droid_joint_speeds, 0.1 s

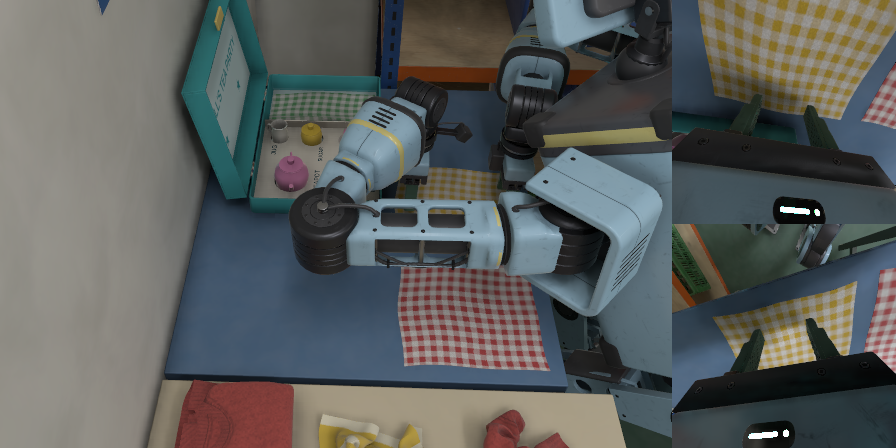R joints 125 -4 -88 119 -91 92 82, 278 76 39, 0 1 -100, -66 75 1, 59. L joints 122 50 -84 129 89 -94 -59, 411 193 37, -1 1 -100, -67 74 2, 59. Torso joints 256. Base. Camera -137 907 948, 48 -46 -75, -69 -72 0

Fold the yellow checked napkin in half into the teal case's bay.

[-0.05, 0.02, -0.08, 0.04, -0.08, -0.04, 0.02, 0.46, -0.08, -0.02, -0.05, 0.02, -0.11, 0.05, 0.03, 0.46, 0.000, 0.000, 0.000, 0.00]
